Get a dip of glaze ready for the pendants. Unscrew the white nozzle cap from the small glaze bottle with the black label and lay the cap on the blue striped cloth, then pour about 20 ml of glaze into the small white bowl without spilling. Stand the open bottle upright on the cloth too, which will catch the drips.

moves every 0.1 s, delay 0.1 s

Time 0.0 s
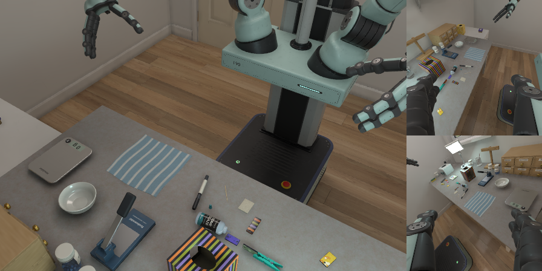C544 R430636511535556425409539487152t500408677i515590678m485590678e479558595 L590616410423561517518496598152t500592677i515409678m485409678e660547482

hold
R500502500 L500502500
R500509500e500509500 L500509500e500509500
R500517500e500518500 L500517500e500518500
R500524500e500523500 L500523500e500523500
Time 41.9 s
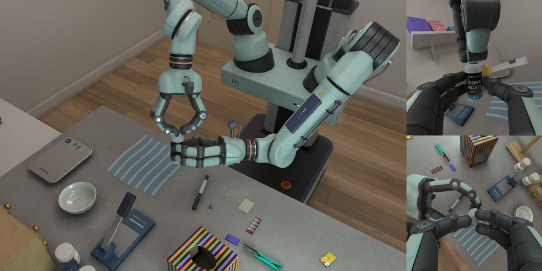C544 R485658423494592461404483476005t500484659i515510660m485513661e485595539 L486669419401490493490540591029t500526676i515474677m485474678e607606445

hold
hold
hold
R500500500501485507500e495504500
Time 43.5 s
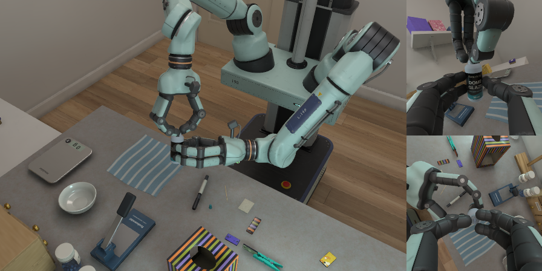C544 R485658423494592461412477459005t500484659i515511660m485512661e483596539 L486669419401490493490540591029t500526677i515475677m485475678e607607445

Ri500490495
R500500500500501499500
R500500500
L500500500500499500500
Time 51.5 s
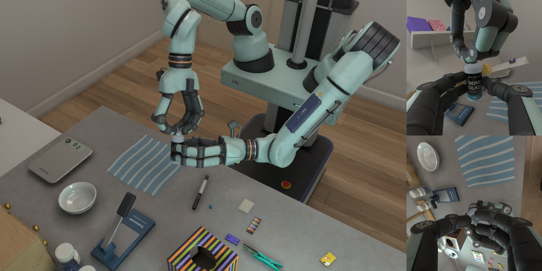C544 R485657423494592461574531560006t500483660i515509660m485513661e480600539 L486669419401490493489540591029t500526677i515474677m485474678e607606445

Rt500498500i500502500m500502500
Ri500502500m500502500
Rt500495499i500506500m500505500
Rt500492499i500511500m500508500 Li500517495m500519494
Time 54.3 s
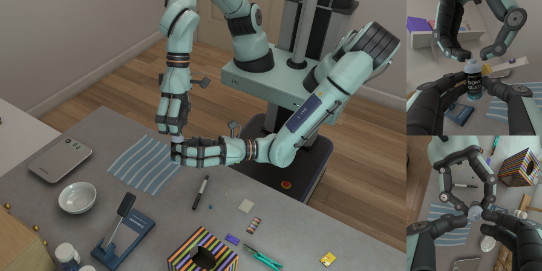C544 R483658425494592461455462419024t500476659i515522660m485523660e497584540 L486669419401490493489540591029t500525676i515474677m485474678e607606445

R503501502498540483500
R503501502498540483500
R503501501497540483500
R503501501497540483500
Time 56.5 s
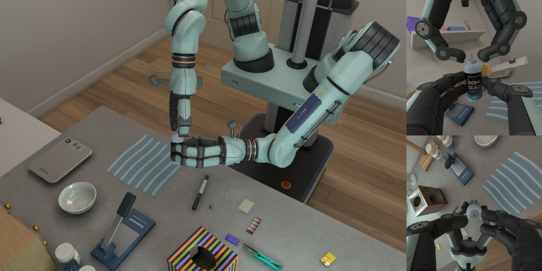C544 R487657424494592461483538591020t500478659i515520660m485521660e513578536 L486669419401490493489540591029t500525676i515474677m485474678e607606445

Rt500503500i500495500m500495500
Rt500503500i500495500m500495500
Rt500503500i500495500m500495500
Rt500499499i500500499m500495500
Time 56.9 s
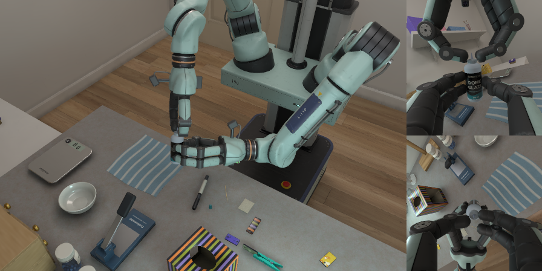C544 R487657424494592461483538591011t500481659i515516661m485515660e513578536 L486669419401490493489540591029t500525676i515474677m485474678e607606445

Ri500500499m500495500
Rm500495500
Rt500501500i500499500m500498500
Rt500503499i500498499m500500499
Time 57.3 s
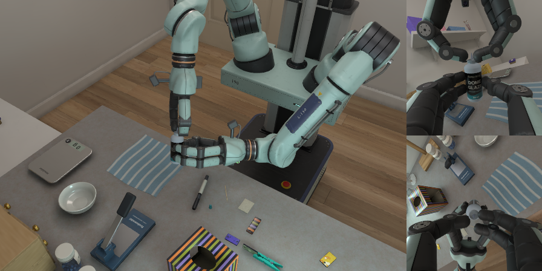C544 R487657424494592461483538591009t500481658i515516660m485509660e513578536 L486669419401490493489540591029t500525676i515474678m485474678e607606445

Rt500504498i500496498m500500498
Rt500505498i500495498m500498498
hold
R500500500500492504500t500505498
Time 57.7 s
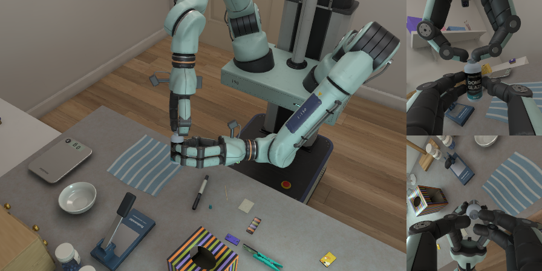C544 R487657424494592461483538591008t500482658i515516661m485508658e513578536 L486669419401490493489540591029t500525676i515474678m485474678e607606445

R500500501501482508500t500505498i500494497
R499501502502471513500i500493497m500499500
R499501502502462516500
R499501502502458518500
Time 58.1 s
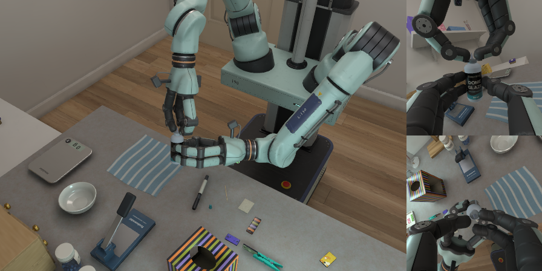C544 R486658424494592461443529577007t500483659i515517661m485507658e511578537 L486669418401490493489540591029t500525676i515474678m485474678e607606445

R498501502502457518500
R498500502503458518500
R498500502503458518500e487504503
R498500501502458518500
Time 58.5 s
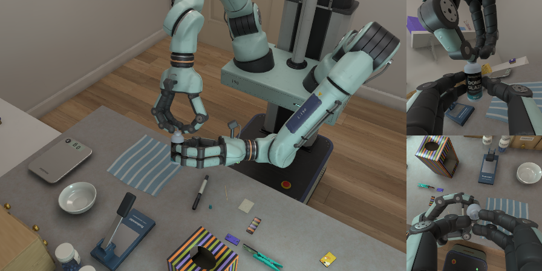C544 R486658425494592461407509535007t500483659i515517661m485507658e507579538 L486669419401490493489540591029t500525676i515474677m485474678e607606445

R498500500502459517500
R498500500503459517500
R498500500503459517500
R498500500502460517500
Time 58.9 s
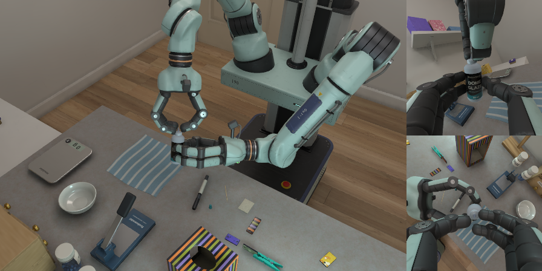C544 R484658425494592461407480468006t500483659i515517661m485507658e502581540 L487669419401490493489540591029t500525676i515474677m485474678e607606445

R498500499502460517500
R499499498502460517500
R499500498503460517500
R499500499503460518500
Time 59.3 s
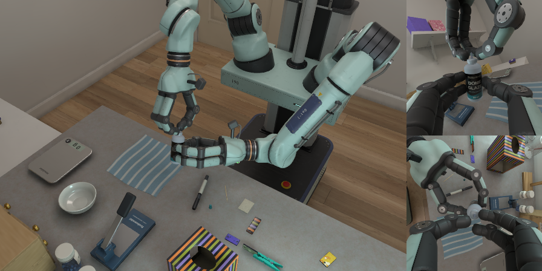C544 R483657425494592460448463423006t500483659i515517661m485507658e498583540 L487669419401490493489540591029t500525676i515474677m485474678e607607445

R499500498502460518500
R499499498502460517500e489508499
R500499498503460517500
R500500498503460517500
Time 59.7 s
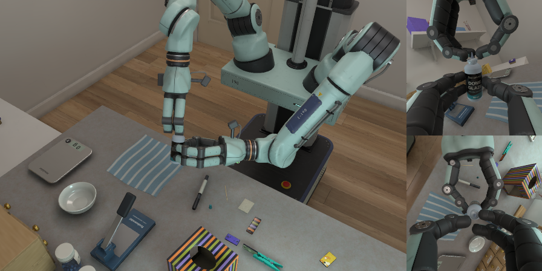C544 R483657424494592460509461408006t500483659i515517661m485507658e495586540 L486669419401490493490540591029t500525676i515474677m485474678e607607445

R501500498503460517500
R501500498502460518500
R501500498502460518500e493506499
R502500499503460517500
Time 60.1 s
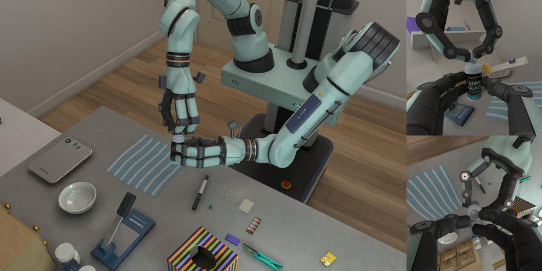C544 R483656423494591460561472426006t500483659i515517661m485507658e494587539 L486669419401490493490540591029t500525676i515474677m485474678e607607445

R502500499503460517500
R502500499502460517500
R502501500502460518500
R503501500503460518500
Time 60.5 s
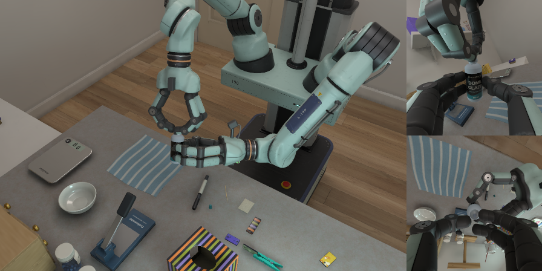C544 R484656422494592460598498481006t500483659i515517661m485507658e491589539 L486669419401490493490540591029t500526676i515474677m485474678e607607445

R503501500503460518500
R502501501502460517500
R502501502502461516500e488508501
R501501502502466514500
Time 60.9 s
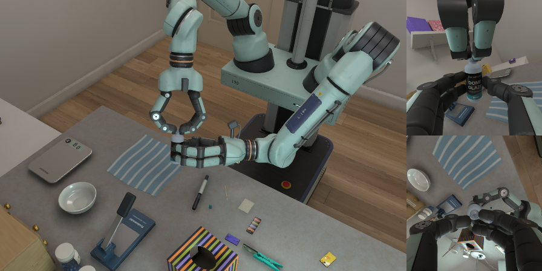C544 R485656422494592460593520532006t500483659i515517661m485507658e490590538 L486669419401490493490540591029t500526676i515474677m485474678e607607445

R501501501502474512500
R501499501501486507500
R501495503
R500489505
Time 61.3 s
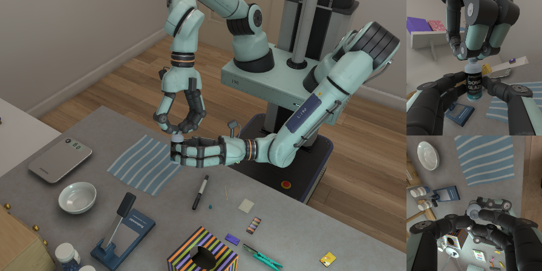C544 R486656422494592461574531559006t500483659i515517661m485507658e488592539 L486669419401490493489540591029t500525676i515474677m485474678e607606445

R501484507
R501482507
R501485507
R500492504
